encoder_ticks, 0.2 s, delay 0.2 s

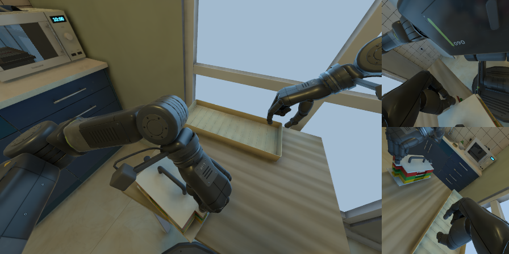R joints 128 72 -103 101 125 -74 -39, 451 -301 993, 0 0 -100, 37 93 0, 20, tips 15 23 124, 15 71 125, 6 43 74, -10 40 66, -22 39 59. L joints 90 18 -69 121 111 -77 -29, 253 -46 930, 0 -2 -100, 66 75 -1, 0, tips 14 -38 125, 18 -46 124, 6 -44 69, -10 -41 61, -22 -40 56. Torso joints 187. Base. Head -3 35. Camera 156 -7 1273, 72 -5 -70, -6 -100 1
3509,2866,881,3195,3470,1201,1599,20,15,23,124,15,71,125,6,43,74,-10,40,66,-22,39,59,3076,2258,1269,3420,3307,1173,1713,0,14,-38,125,18,-46,124,6,-44,69,-10,-41,61,-22,-40,56,187,0,0,2048,2009,2448

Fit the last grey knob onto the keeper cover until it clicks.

3512,2865,883,3195,3471,1199,1601,20,15,22,124,15,71,125,6,43,74,-10,40,66,-21,39,59,3086,2254,1277,3417,3317,1160,1721,0,17,-59,118,20,-32,117,6,-44,68,-10,-41,60,-21,-40,55,186,0,0,2048,2010,2447
